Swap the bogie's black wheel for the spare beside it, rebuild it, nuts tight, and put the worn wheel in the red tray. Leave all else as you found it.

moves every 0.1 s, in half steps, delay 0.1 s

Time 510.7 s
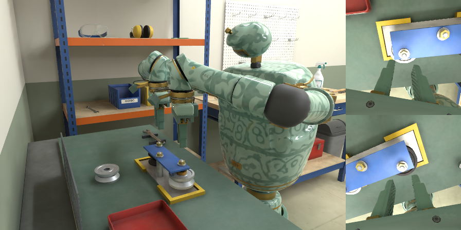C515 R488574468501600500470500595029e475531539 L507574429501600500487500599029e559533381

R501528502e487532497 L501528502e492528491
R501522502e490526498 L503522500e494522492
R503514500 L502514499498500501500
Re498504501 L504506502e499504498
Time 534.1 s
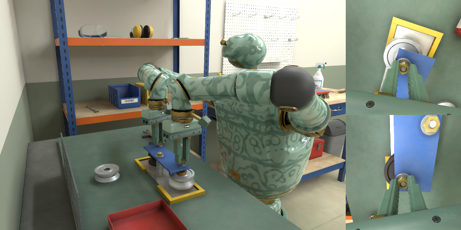C515 R487587467500600500441500420016e475529539 L507586430499600500428499431016e562519385

R506498498499374498500 L504500499500374500500
R506498498499374498500 L504500499500374500500
R506498498497374500500 L504500499500374500500e505466525
R506498498497374500500 L504500499500376500500e502486512
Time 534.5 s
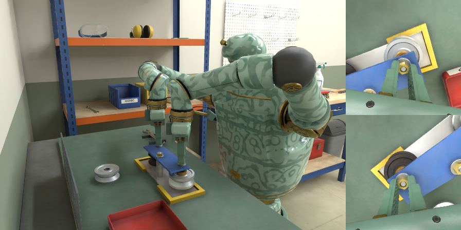C515 R487587467500600501526501403016e476526539 L507586430500600500509500400016e564510390

R504498499499384498500 L504500499500384500500e498500501
R506498501499424498500 L504500499500424500500
hold
hold
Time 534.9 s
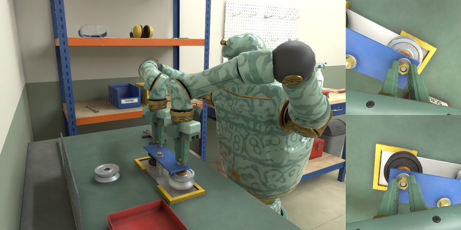C515 R487587467500600501580500441016e476525539 L507586430500600500569500428016e564509391

hold
R504498499502550499513 L504500499500550500513
R504498499502600499500 L503500500500600500500
R504500499502624499500 L503500500502626499500
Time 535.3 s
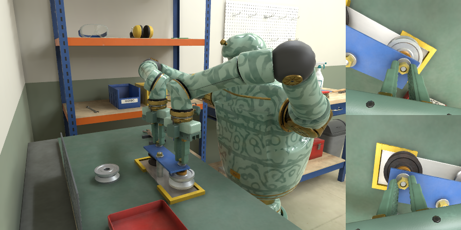C515 R487587467500600501566500424029e476526539 L507586430500600500552500414029e563514388

R501500502502626499500 L500500500499626498500
R500500503502626499500 L501500502500624500500
R500498500501626502500 L501498502500624500500
R502500499503624500500 L501498502500626500500
